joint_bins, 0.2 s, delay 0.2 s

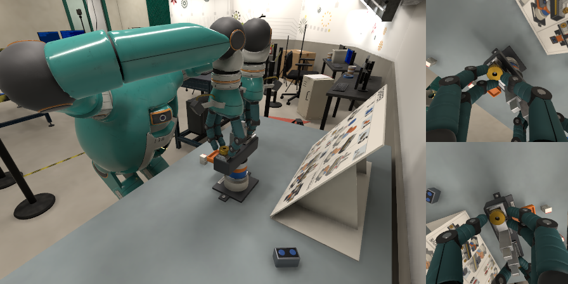R joints 130 74 -83 103 -68 95 86, 485 -198 169, 0 0 -100, -89 46 0, 31, tips 0 -24 145, 12 24 147, -12 24 147. L joints 131 27 -73 69 -75 99 19, 505 -76 168, 0 0 -100, 59 -81 0, 9, tips 0 14 144, 12 -21 147, -12 -4 144. Torso joints 392. Base. Camera 652 -602 433, -38 78 -50, 90 43 -2

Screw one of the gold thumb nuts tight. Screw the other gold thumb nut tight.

128 128 128 128 128 128 128 62 128 128 128 128 128 128 128 128 128 130 130 124 129 131 126 186 28 128 132 129 128 124 129 128 127 128 128 128 128 128
